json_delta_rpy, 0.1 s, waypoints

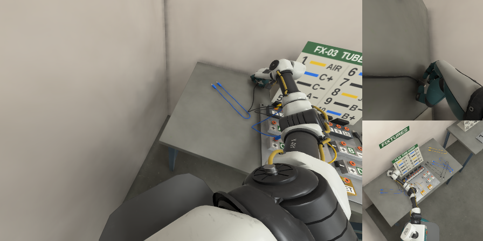R 458 -780 7, 7 -43 -90, 99 16 0, 11, tips 17 28 107, 17 65 108, 6 43 74, -10 41 65, -21 40 59. Base. Head -27 48. Camera 141 -42 487, 46 -30 -84, -45 -89 7

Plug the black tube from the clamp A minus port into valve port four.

{"arm": {"position": {"x": -0.1, "y": 0.1, "z": 6.4}, "grip": 0.12, "thumb": {"thumb_x": 0.0, "thumb_y": 0.1, "thumb_z": 0.0}, "index": {"index_x": -0.2, "index_y": 0.5, "index_z": -0.1}, "middle": {"middle_x": 0.0, "middle_y": 0.5, "middle_z": -0.4}, "ring": {"ring_x": 0.0, "ring_y": -0.1, "ring_z": -0.2}, "little": {"little_x": -0.1, "little_y": 0.1, "little_z": -0.2}}, "base": {"forward": 0.1, "left": -0.1, "turn_left": 0.1}, "head": {"pan": 0.2, "tilt": 0.0}}
